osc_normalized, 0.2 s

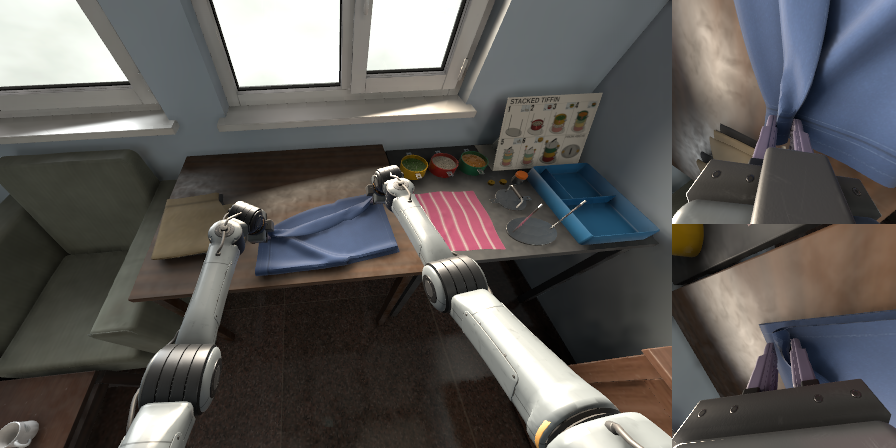R 781 -356 813, 44 -10 -89, -87 19 -45, 22. L 742 67 813, 37 -8 -93, -91 19 -38, 22. Base. Head -18 54. Camera 230 -23 1502, 56 -18 -81, -31 -95 0

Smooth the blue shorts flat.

[0.053, -0.013, 0.000, -0.020, -0.082, 0.000, 0.54, 0.053, -0.013, 0.000, -0.014, -0.079, -0.001, 0.53, 0.000, 0.000, 0.000, 0.000, 0.000]
